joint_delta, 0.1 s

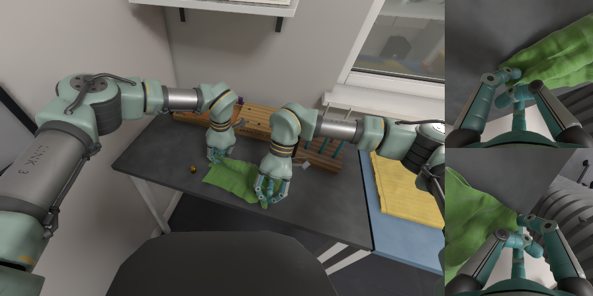R joints 78 37 -92 102 -109 103 51, 391 -139 32, -40 14 -90, -85 31 43, 13, tips 0 28 101, 7 0 144, -8 2 145. L joints 91 7 -108 75 -109 86 -72, 543 -2 34, 0 0 -100, -41 -91 0, 14, tips 0 -29 102, 6 -1 145, -9 -5 147. Torso joints 291. Base. Head -1 47. Camera 106 -2 565, 68 -1 -74, -1 -100 0

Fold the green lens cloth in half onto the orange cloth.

R492489499444550528439487t500501502i494501497m507498496 L500500500500500500500486t500500500i498498500m506502498
